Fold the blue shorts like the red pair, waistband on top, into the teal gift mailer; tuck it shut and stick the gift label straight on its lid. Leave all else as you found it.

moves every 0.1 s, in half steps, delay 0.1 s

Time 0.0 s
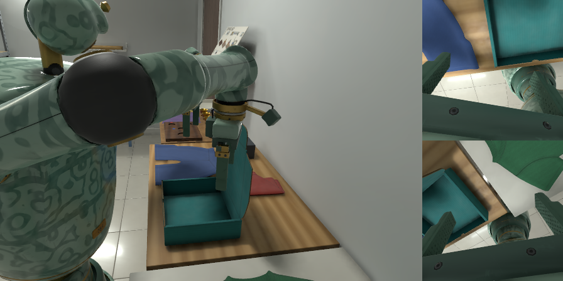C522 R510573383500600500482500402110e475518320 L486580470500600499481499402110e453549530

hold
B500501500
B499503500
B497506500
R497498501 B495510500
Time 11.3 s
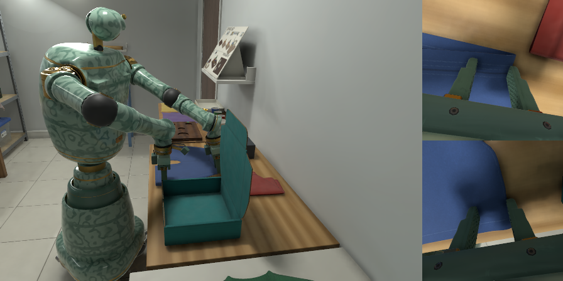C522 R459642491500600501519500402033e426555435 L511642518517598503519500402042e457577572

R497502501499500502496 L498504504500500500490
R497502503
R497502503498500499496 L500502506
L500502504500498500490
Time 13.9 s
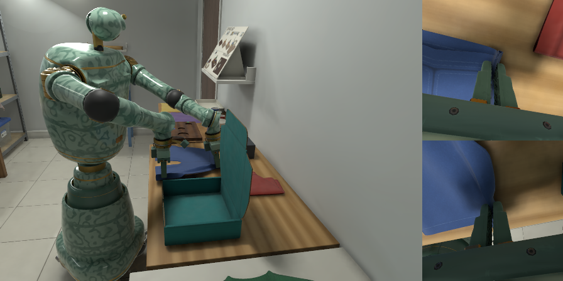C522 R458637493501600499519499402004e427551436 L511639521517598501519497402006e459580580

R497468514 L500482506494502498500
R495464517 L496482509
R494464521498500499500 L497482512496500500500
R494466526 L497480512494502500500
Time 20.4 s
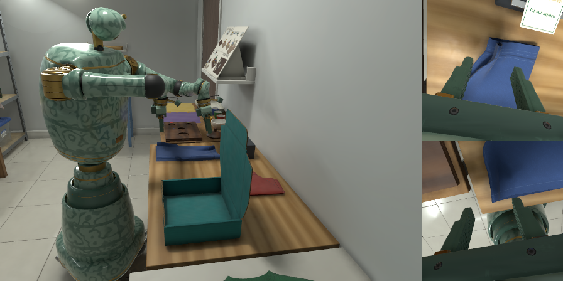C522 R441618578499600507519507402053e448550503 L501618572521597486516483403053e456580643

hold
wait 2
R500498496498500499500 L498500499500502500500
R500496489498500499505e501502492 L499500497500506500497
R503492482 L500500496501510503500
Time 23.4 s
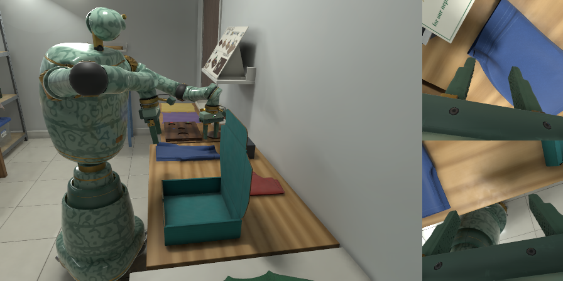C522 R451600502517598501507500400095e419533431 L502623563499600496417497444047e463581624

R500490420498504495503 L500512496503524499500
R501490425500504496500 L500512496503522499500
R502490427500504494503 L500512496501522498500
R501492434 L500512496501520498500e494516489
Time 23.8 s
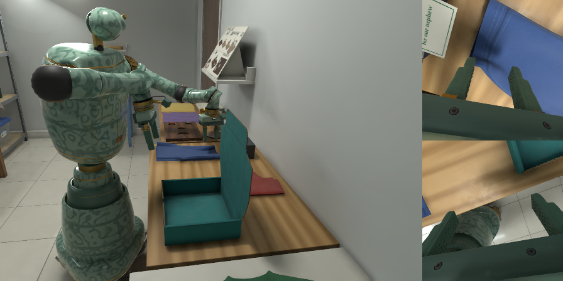C522 R452598484521598501505500400101e402535420 L502626561499600498408498462047e463583622

R501492444498502495503 L500512496503518499500
R500494452 L499510497503514499500
R501494461499502497503 L498508499501512498500
R501496472 L498504499500508500500
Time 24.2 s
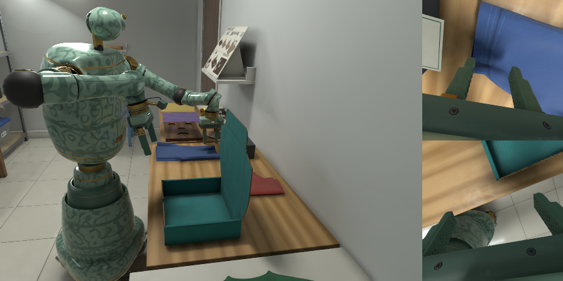C522 R452596469525597501503500400107e390538415 L502629560500600500403500476047e462586620

R501498483 L500502500500504500500
R499498493
R498498499
L498498499
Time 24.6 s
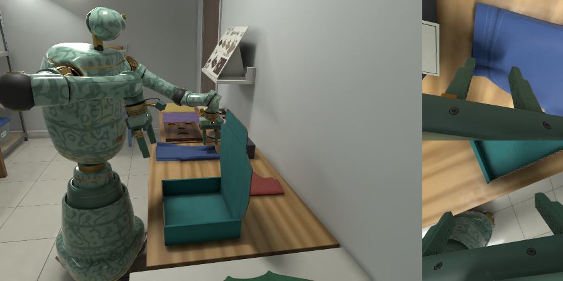C522 R452596465525597501502500400110e386539414 L503630560500600500402500481047e461586620

hold
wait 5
L499506502
L499514502
L499522502
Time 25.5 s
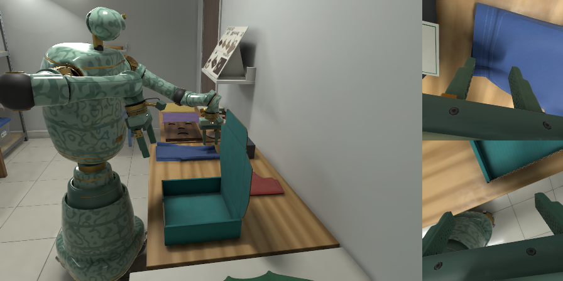C522 R452596465525597500502500400110e386539414 L502630560500600500402500480047e461586620

L499530502
L499532502
L500526500
L500522500
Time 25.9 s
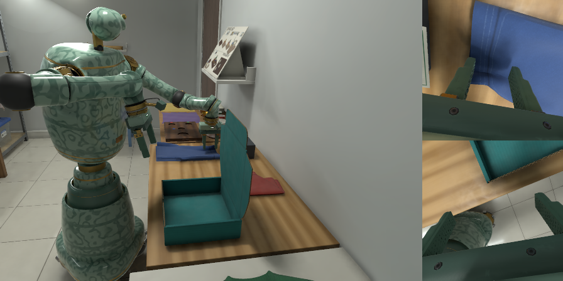C522 R452596465525597500502500400110e386539414 L502636560500600500402500480047e459590619

L499518502
L499514502
L500512500
L498510499
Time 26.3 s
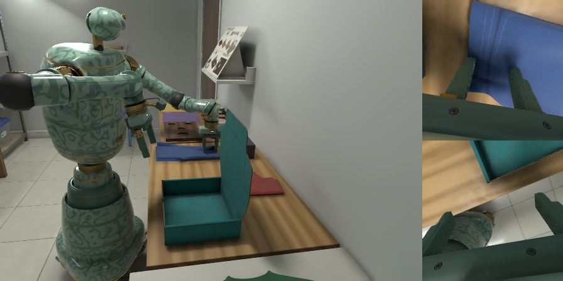C522 R452596465525597500502500400110e386539414 L503641560500600500402500480047e458592619

L498506499500500500497
hold
hold
L499502502
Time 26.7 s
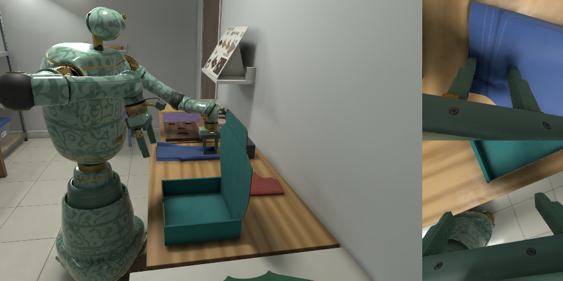C522 R452596465525597500502500400110e386539414 L503642560500600500402500480044e458592618

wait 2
L497502501500500500493
hold
L497502501502500501497
hold
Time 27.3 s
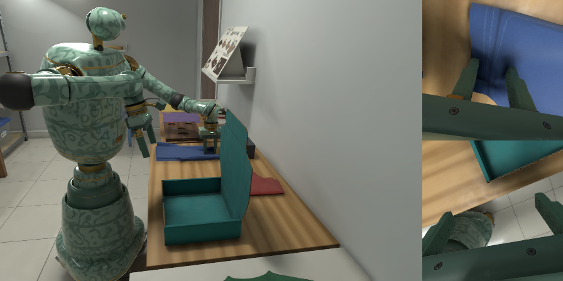C522 R452596465525597500502500400110e386539414 L502642560500600500402500480038e458592619

hold
L498502499500500500495
L496502500
hold
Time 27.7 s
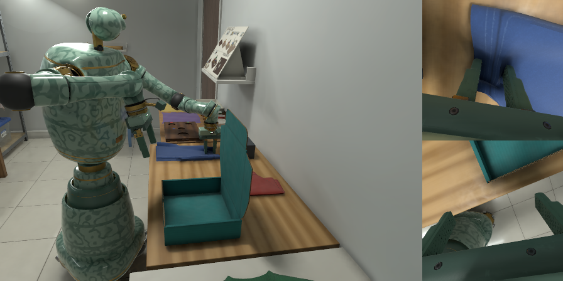C522 R452596465525597500502500400110e386539414 L502642560500600500402501480031e458592618

hold
L498502499499500502496
hold
hold
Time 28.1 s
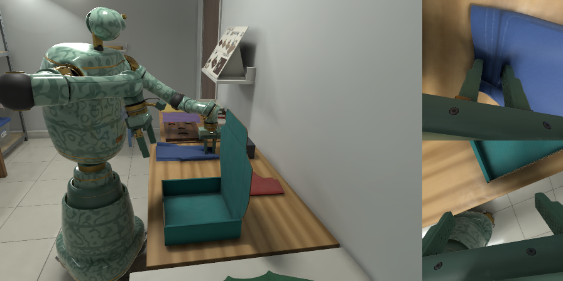C522 R452596465525597500502500400110e386539414 L502642560500600500402500480027e458592618

L496502500500500500495
hold
hold
hold
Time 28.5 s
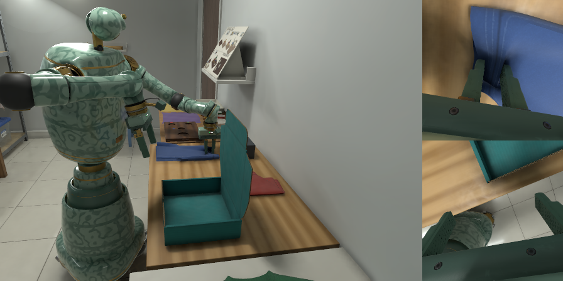C522 R452596465525597500502500400110e386539414 L502642560500600500402500480023e458592619

L497502501500500500495
L496502500
hold
hold
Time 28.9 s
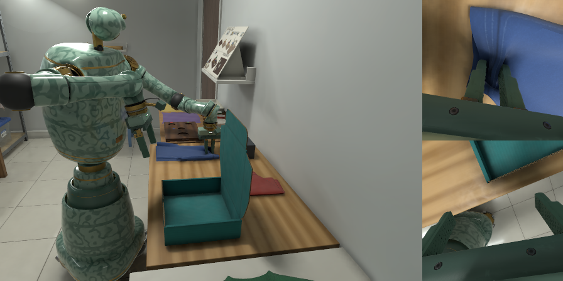C522 R452596465525597500502500400110e386539414 L502642560501600500402501480019e458592619

L497504501499500502496
hold
hold
L497502501502500501495
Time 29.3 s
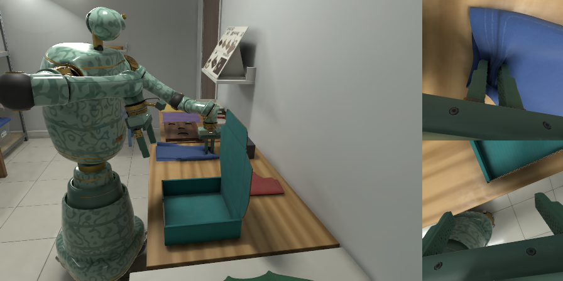C522 R452596465526597500502500400110e386539414 L501642560500600499402500480015e458592619

hold
hold
L496504500500500500494
L496504500500500500494
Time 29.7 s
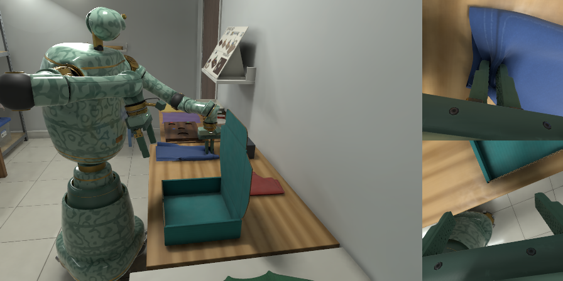C522 R452596465525597500502500400110e386539414 L501642560500600500402500480009e458592619

hold
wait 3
L497498501
L497492501
L496486500
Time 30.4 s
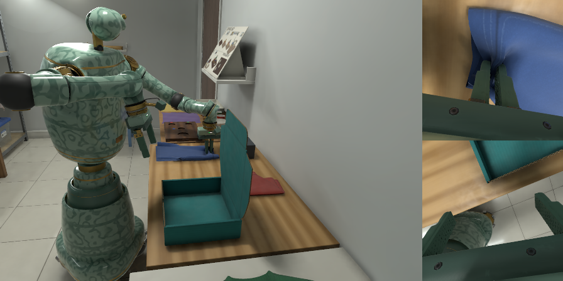C522 R452596465525597500502500400110e386539414 L501641560501600500402501480008e458592619

L496476498
L496470498
L494466500
L494466500
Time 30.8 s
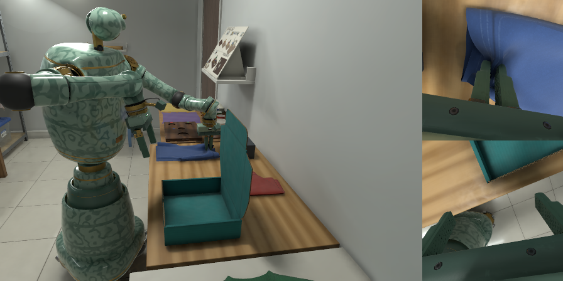C522 R452596465525597500502500400110e386539414 L500636560500600500402500480008e459590620

L494466498
L496468498
L496472500e506492502
L497478501
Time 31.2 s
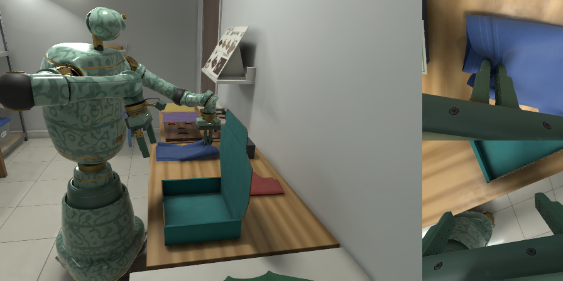C522 R452596465525597500502500400110e386539414 L499629560501600500402501480008e461586621

L498486499
hold
L498498499
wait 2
L497502501
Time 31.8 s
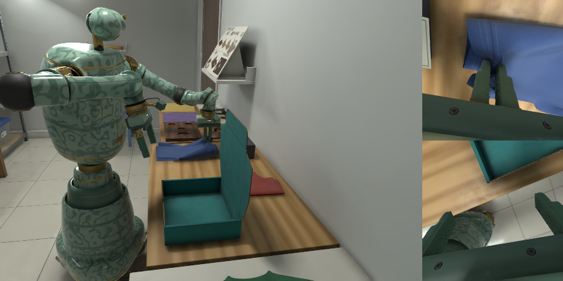C522 R452596465525597500502500400110e386539414 L499627560500600500402500480008e462585621

L497508501
L500514500
L500520500
L497524501
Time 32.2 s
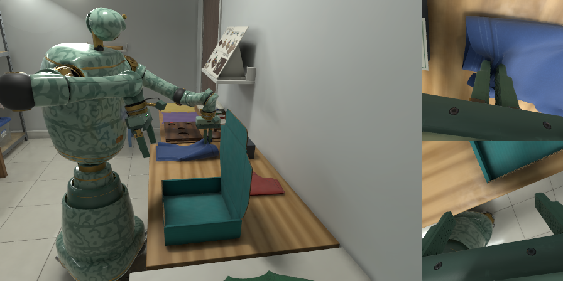C522 R452596465525597500502500400110e386539414 L499629560500600500402500480008e461587621

L497528501
L498528499
L498528499
L497526501
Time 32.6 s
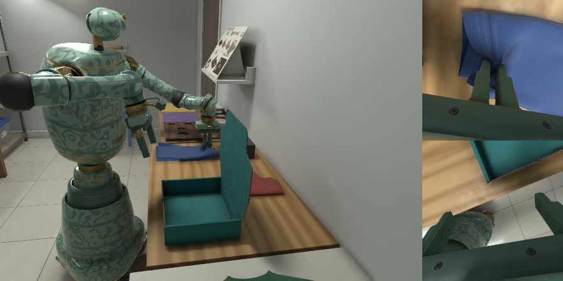C522 R452596465525597500502500400110e386539414 L499635560500600500402500480008e459590620

L497522501
L498516499
L500510500500502500510
L504504502
